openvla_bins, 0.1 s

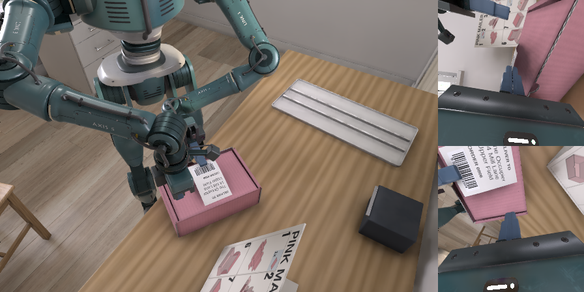R -95 112 715, -1 65 76, 43 69 -58, 0. L -45 45 814, 43 74 -52, -4 59 81, 0. Base. Camera 744, 0 -66 -75

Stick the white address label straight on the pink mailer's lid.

128 128 128 128 128 128 0 128 130 132 130 127 129 0 128 128 128
